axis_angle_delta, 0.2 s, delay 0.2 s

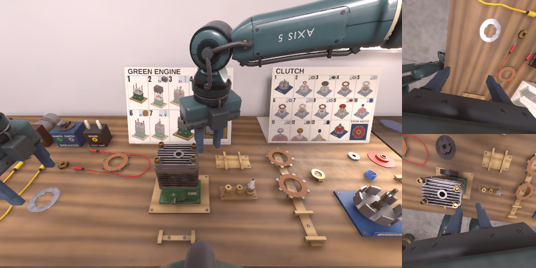R 412 -17 227, 1 1 -100, 37 -93 -1, 31. L 346 361 185, 0 0 -100, 100 -1 0, 84. Base. Head 0 40. Camera 114 0 507, 77 0 -64, 0 -100 0

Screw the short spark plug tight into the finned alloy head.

right position: 0.9 -8.2 -5.5; rotation: -0.04 0.01 1.00 21.4
left position: 0.0 0.0 0.0; rotation: 0.98 0.14 -0.11 0.1
base: 0.0 0.0 0.0
head: -0.2 0.0
